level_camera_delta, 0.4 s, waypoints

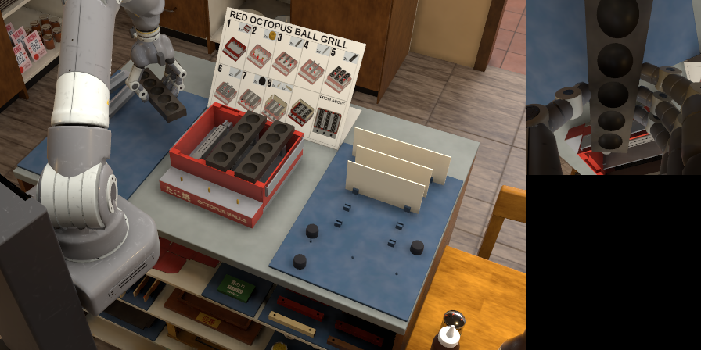R -299 1157 1450, 0 100 0, 83 0 56, 52, tips 0 -39 175, 30 36 178, 0 36 178, -30 36 178. Base. Camera 2146, -1 72 70, 100 1 0

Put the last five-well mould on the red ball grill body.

R537497469499442500485t500530490i500483496m500483496r500483496 B500500500
